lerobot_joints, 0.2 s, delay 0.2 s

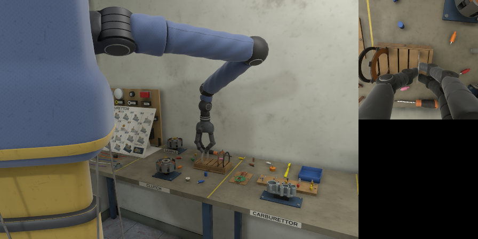R joints 66 76 -94 99 -62 -9 56, 593 -624 107, 2 2 -100, 58 81 3, 0, tips 0 -10 176, 15 8 177, -15 8 177. Torso joints 929. Base. Camera -862 -371 632, 97 -7 -22, -8 -100 -4
{"j1.pos": 66.2, "j2.pos": 75.9, "j3.pos": -94.3, "j4.pos": 98.6, "j5.pos": -61.8, "j6.pos": -9.1, "j7.pos": 56.0, "grip.pos": 0, "thumb_x.pos": 0.0, "thumb_y.pos": -9.5, "thumb_z.pos": 175.5, "index_x.pos": 15.2, "index_y.pos": 8.5, "index_z.pos": 177.5, "middle_x.pos": -15.2, "middle_y.pos": 8.5, "middle_z.pos": 177.2, "t1.pos": 928.9, "forward.pos": 0.0, "left.pos": 0.0, "turn_left.pos": 0.0}

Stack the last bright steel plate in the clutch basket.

{"j1.pos": 66.6, "j2.pos": 76.2, "j3.pos": -93.9, "j4.pos": 99.1, "j5.pos": -62.5, "j6.pos": -9.0, "j7.pos": 56.1, "grip.pos": 0, "thumb_x.pos": 0.0, "thumb_y.pos": 11.1, "thumb_z.pos": 164.0, "index_x.pos": 15.2, "index_y.pos": -8.6, "index_z.pos": 168.7, "middle_x.pos": -15.2, "middle_y.pos": -7.6, "middle_z.pos": 169.5, "t1.pos": 929.1, "forward.pos": 0.0, "left.pos": 0.0, "turn_left.pos": 0.0}
